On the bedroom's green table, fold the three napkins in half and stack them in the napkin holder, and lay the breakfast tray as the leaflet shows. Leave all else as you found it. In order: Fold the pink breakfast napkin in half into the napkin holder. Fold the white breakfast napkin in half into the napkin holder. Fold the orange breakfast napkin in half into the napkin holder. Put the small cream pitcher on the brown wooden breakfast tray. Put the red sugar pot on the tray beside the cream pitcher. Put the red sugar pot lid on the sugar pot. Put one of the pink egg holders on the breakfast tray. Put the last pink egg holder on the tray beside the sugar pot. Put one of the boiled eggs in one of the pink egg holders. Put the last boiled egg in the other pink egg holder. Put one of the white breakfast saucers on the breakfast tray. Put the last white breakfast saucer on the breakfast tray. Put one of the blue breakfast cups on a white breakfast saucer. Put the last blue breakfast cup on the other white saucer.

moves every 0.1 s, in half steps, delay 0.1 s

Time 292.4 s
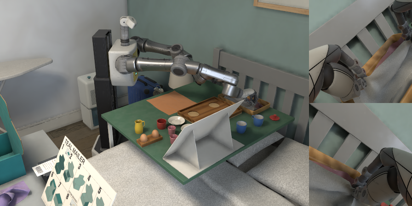C528 R658732683545588515583452528000t517543634i525553635m509554636r489551632e539669689 L632729719534594506407535485000t520444629i527434637m505442634r489444631e542681789

R505508512498500501500t505539479 L514514518498502506500t502476485
R506506510t505539479 L512512516498502506500t502476485
R506508510499500502500t505539479 L512512518498504506500t502476485
R506508510t505539479 L512514516498504506500t502476485
R507506514t505539479 L514514518498504506500t502476485e490516485
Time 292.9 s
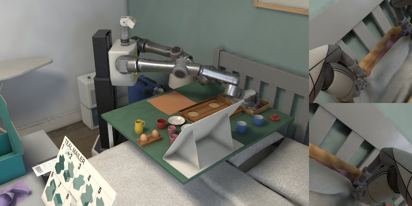C528 R661735685543589515584454528000t517543634i525553635m509554636r489551632e541677695 L636734723528596504405529487000t520444629i527434637m505442634r489444631e541685789

R503504511t505539479 L510512515498504506500t502476485e485512486
R499502510t505539479 L507506514t502476485e487512486
R496502507t505539479 L499504510499502502500t502476485
R495498505t505539479 L498500508t502476485
Rt505539479 Lt502476485
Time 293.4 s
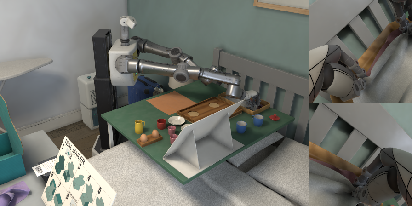C528 R663737686543589514584454528000t517543634i525553635m509554636r489551632e543685699 L639737725524597503404525489000t520444629i527434637m505442634r489444631e539686786

Rt505539479 Lt502476485
Rt505539479 Lt502476485
R490496506t505539479 L492496508t502476485
Rt505539479 Lt502476485
R490496506499500502500t505539479 Lt502476485
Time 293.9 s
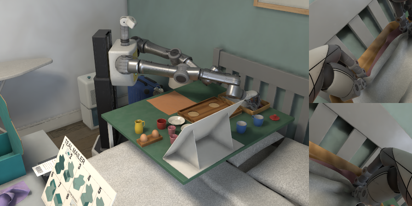C528 R663737686544589514584454528000t517543634i525553635m509554636r489551632e543685700 L640737725525597503404525489000t520444629i527434637m505442634r489444631e539686786

Rt505539479e504514509 Lt502476485
Rt505539479 Lt502476485
Rt505539479 Lt502476485
Rt505539479 Lt502476485
Rt505539479 Lt502476485
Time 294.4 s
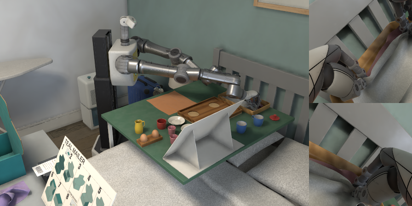C528 R663737686543589514585455528000t517543634i525553635m509554636r489551632e543686700 L640737725525597503404525489000t520444629i527434637m505442634r489444631e539686786

Rt505539479r500501500 Lt502477486
Rt503528486i496486493m497493495r500506500 Lt500487492i495520491m501503498r500496500
Rt499504497i499505500m498508499r500514501 Lt497510502i497504497m501492501r500491500
Rt497484500i500522501m500522501r500523500 Lt495528505i498491499m501484502r500479501
Rt496479501i497523500m499518500 Lt494532505i499489499m500482502r500484500
Rt496479501i498519499m499515499r500512499 Lt496525503i500488500m500488501r500490500
Rt499492500i498507499m499505499 Lt498509501i500495500r500496499
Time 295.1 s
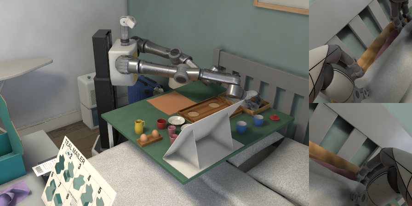C528 R663737686543589514585455528029t515529634i526573636m507573636r489574632e543686700 L640737725525597503404525489029t515471634i525426635m506425635r489425632e539686786

Ri499501500 Li500499500m500499500r500498500
Lt500499500
Rt500498501
hold
R490496506 L494496507
R494494509 L496494509
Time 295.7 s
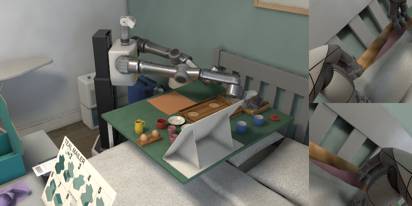C528 R663737686543589514585455528035t514525634i524577635m506577635r489577631e543686700 L640737725525597503404525489036t514476634i525423635m506423635r489423631e539687786

R494492509e501510511
R494492509 L496496509
R492492508
hold
Rt500501500
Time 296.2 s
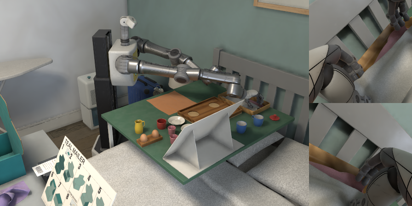C528 R664736687543589514585455528037t514524634i524577635m506577635r489577631e543687702 L640737725524597503404525489036t514476634i525423635m506423635r489423631e539687785

hold
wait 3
R488492505e498492491 Lt500497500i500502500m500502500r500503500
R488488505e496478484 Lt500495499m500501500r500505500
R487484503e498478485 Lt501483496i499508498m500505499r500505500
R487486503e500488492 Lt500498500i500502500m500503500r500502500
